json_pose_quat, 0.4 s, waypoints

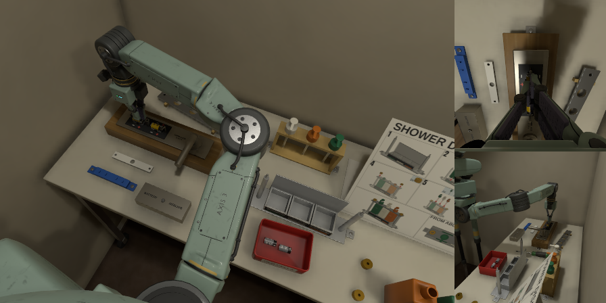R 597 439 92, 0 0 -100, 98 18 0, 0. Base. Camera 253 -38 797, 47 23 -85, 54 -84 7
{"arm": {"position": [0.597, 0.439, 0.092], "rotation": [0.000, -0.639, -0.769, -0.001], "gripper": 0.000}, "base": [0.000, 0.000, 0.000]}

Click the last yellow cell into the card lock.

{"arm": {"position": [0.597, 0.439, 0.078], "rotation": [0.000, -0.639, -0.769, 0.000]}}
